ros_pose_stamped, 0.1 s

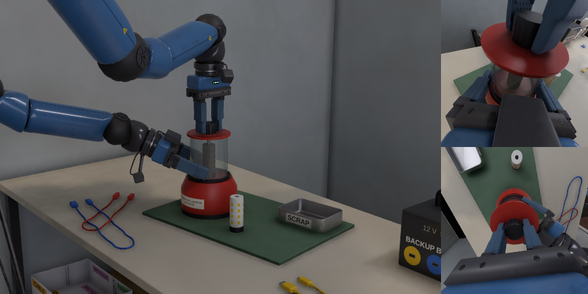R 600 7 216, 0 0 -100, -100 -2 0, 37. L 591 16 118, 71 -57 -41, -63 -78 0, 94. Base. Camera -301 -1194 570, 59 76 -26, 79 -61 0
right_pose: {position: {x: 0.5998, y: 0.0068, z: 0.2162}, orientation: {x: -0.714, y: 0.701, z: 0.002, w: 0.000}}
right_gripper: {position: 0.0370}
left_pose: {position: {x: 0.5905, y: 0.0160, z: 0.1176}, orientation: {x: 0.793, y: -0.279, z: 0.512, w: 0.180}}
left_gripper: {position: 0.0940}
base: {forward: 0.0000, left: 0.0000, turn_left: 0.000}

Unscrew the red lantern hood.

right_pose: {position: {x: 0.6012, y: 0.0072, z: 0.2158}, orientation: {x: -0.857, y: 0.515, z: -0.002, w: 0.000}}
right_gripper: {position: 0.0000}
left_pose: {position: {x: 0.5887, y: 0.0170, z: 0.1095}, orientation: {x: 0.797, y: -0.282, z: 0.504, w: 0.177}}
base: {forward: 0.0000, left: 0.0002, turn_left: 0.000}
